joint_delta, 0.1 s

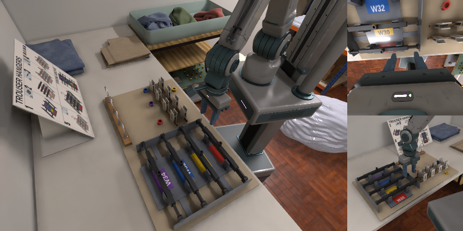R joints -34 18 1 126 0 36 18, 377 225 153, -1 0 -100, 30 -95 0, 48. Torso joints 521. Base. Camera 602 630 647, -16 -64 -75, -98 20 4

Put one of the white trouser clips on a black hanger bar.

R586486485524504492397500 B500500500
